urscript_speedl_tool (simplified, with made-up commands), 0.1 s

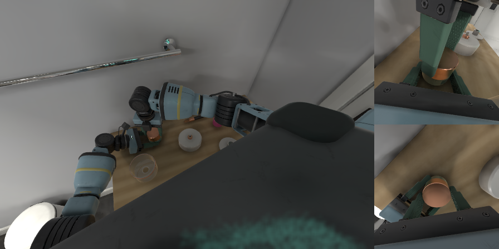R -161 526 360, 0 100 0, 100 0 -4, 61. L -165 567 357, 83 38 39, 43 0 -90, 61. Base. Head -30 52. Camera 581, 0 79 61, 100 0 0

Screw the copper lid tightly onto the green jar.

right: speedl(in_tool([0.000, 0.009, 0.001, 0.00, 0.00, 0.72]), a=5)
right: rq_move(136)
left: speedl(in_tool([0.000, 0.000, 0.000, 0.00, 0.00, 0.00]), a=5)
left: rq_move(136)
set_base([0.000, 0.000, 0.00])
set_head([0.00, 0.00])
